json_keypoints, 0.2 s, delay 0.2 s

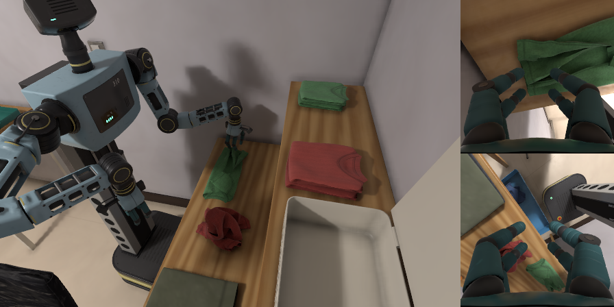R 286 -234 226, -5 3 -100, -89 44 5, 33, tips 18 -24 131, 19 25 131, -19 24 131, -19 -24 131. L 425 350 74, -1 -2 -100, -19 -98 2, 36, tips 18 26 131, 19 -26 131, -19 -26 131, -19 26 131. Base. Camera 758 -587 921, -27 69 -67, 95 32 -5
{"right": {"points": [291.8, -237.5, 346.0, 309.9, -245.7, 224.7, 262.8, -222.3, 227.6], "thumb": [18.4, -24.4, 130.9], "index": [18.6, 24.6, 131.0], "middle": [-18.6, 24.5, 131.1], "ring": [-18.6, -23.9, 130.8]}, "left": {"points": [426.1, 352.5, 193.9, 419.4, 323.0, 74.4, 429.8, 378.0, 73.4], "thumb": [18.4, 26.0, 131.2], "index": [18.6, -26.2, 130.8], "middle": [-18.6, -25.8, 131.0], "ring": [-18.6, 26.0, 131.0]}, "base": [0.0, 0.0, 0.000]}

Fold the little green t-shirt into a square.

{"right": {"points": [291.8, -237.6, 346.0, 309.8, -245.7, 224.7, 262.8, -222.4, 227.6], "index": [18.6, 24.6, 131.1], "middle": [-18.6, 24.9, 131.0], "ring": [-18.6, -23.8, 130.8]}, "left": {"points": [420.4, 353.5, 191.8, 421.2, 324.5, 72.0, 419.4, 380.8, 71.6], "thumb": [18.4, 26.5, 131.7], "index": [18.6, -25.6, 131.4], "middle": [-18.6, -26.5, 131.6], "ring": [-18.6, 25.9, 131.6]}}
